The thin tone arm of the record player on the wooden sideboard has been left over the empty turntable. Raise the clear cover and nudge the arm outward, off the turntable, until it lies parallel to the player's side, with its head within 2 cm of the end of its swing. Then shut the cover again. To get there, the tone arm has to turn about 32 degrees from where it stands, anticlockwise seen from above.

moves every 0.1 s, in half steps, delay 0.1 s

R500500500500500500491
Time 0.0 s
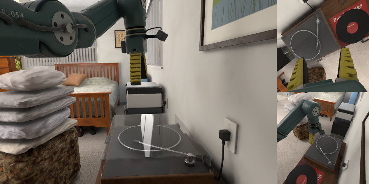C510 R498516390507600505479506402092e457487329

R494504505498500491500
R488510514493500477482
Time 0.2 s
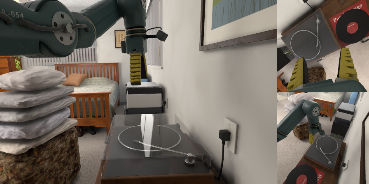C510 R498517390510599504479506402084e456487329

R481514520490500468500
R478514523490498466486
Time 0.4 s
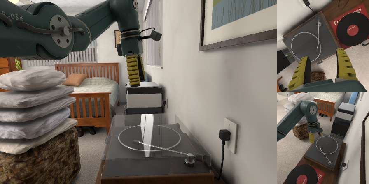C510 R496518393522598500480505402074e453489330

R475516523490498466500
R472518523492498464476
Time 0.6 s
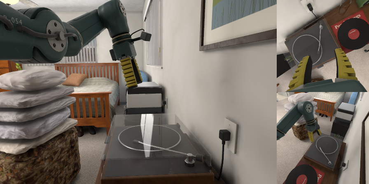C510 R493520395534594497481503402062e450490331

R466522528492496464500
R459528532490496466462
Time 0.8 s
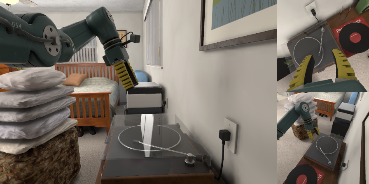C510 R490522398547588494483503402045e446492332

R447532537492494467500
R434538541493492469463
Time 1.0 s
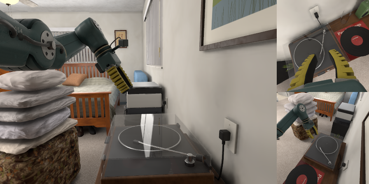C510 R484526402558581492485501401025e443494335

R427544544496490474500
R423546546495490480500
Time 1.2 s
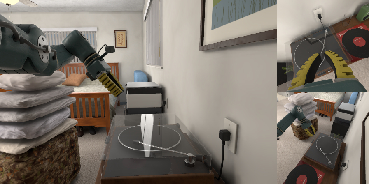C510 R476530407567574493489500401000e438495338

R420548543498490486500
R417548543499488490500
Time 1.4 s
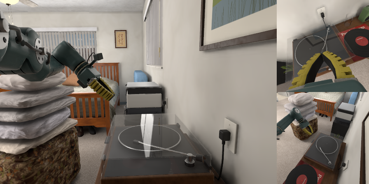C510 R467535412572570494492500400000e433495342

R420546540499488493500
R425542536500488494500
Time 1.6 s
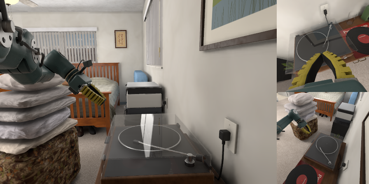C510 R458541416574567497497499400000e428494346

R435536526502488496500
R448530520503490497500
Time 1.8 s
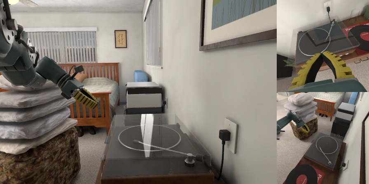C510 R450545419576565500501499400000e424493349

R470518514501494499500
R488508505
